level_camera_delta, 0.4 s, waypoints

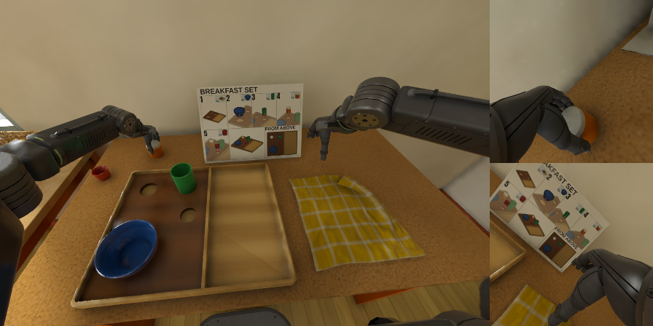R 207 332 397, 0 100 0, -10 0 99, 81, tips 13 -10 103, 18 89 104, 3 90 105, -11 90 102, -24 88 86. L -359 456 545, 0 100 -1, 9 -1 -100, 59, tips 13 -2 105, 18 -74 105, 4 -74 105, -11 -76 102, -23 -76 91. Base. Camera 507, 0 71 70, 100 0 0

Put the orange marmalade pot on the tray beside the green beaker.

R500500500 L500508500500500500489t500497500i500508500m500508500r500507500l500505501 B500500500
